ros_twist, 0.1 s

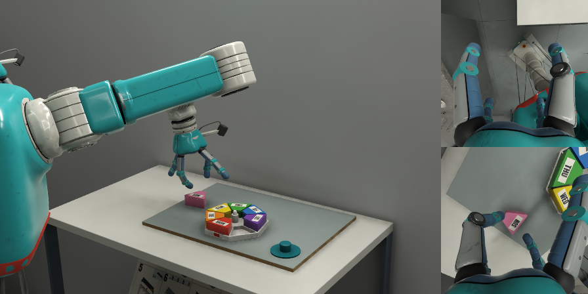R 377 -516 78, -5 -20 -98, -70 71 -11, 47, tips 0 -30 123, 96 0 108, 0 31 123, -95 0 110. L 351 -52 282, 0 0 -100, 0 -100 0, 126, tips 0 73 123, 73 0 123, 0 -73 123, -73 0 123. Base. Camera -1050 -451 621, 95 -8 -31, -9 -100 -3

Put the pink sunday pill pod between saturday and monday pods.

right_twist: {linear: {x: 0.015, y: 0.002, z: -0.042}, angular: {x: -0.02, y: 0.04, z: 0.10}}
right_gripper: {position: 0.048}
right_thumb: {thumb_x: 0.000, thumb_y: 0.000, thumb_z: 0.000}
right_index: {index_x: 0.000, index_y: 0.000, index_z: 0.000}
right_middle: {middle_x: 0.000, middle_y: 0.000, middle_z: 0.000}
right_ring: {ring_x: 0.000, ring_y: 0.000, ring_z: 0.000}
left_twist: {linear: {x: 0.000, y: 0.000, z: 0.000}, angular: {x: 0.00, y: 0.00, z: 0.00}}
left_gripper: {position: 0.126}
left_thumb: {thumb_x: 0.000, thumb_y: 0.000, thumb_z: 0.000}
left_index: {index_x: 0.000, index_y: 0.000, index_z: 0.000}
left_middle: {middle_x: 0.000, middle_y: 0.000, middle_z: 0.000}
left_ring: {ring_x: 0.000, ring_y: 0.000, ring_z: 0.000}
cmd_vel: {linear: {x: 0.000, y: 0.000}, angular: {z: 0.00}}
